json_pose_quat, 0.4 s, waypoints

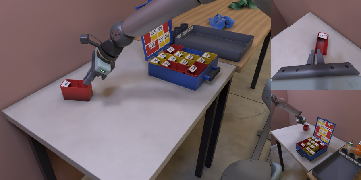R 787 -9 97, 62 -7 -79, 14 -97 20, 8. Camera 572 690 540, 5 -82 -57, -100 -4 -3
{"arm": {"position": [0.787, -0.009, 0.097], "rotation": [0.072, 0.939, 0.101, 0.320], "gripper": 0.008}}

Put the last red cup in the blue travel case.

{"arm": {"position": [0.789, -0.018, 0.102], "rotation": [0.165, 0.835, 0.455, 0.263], "gripper": 0.015}}
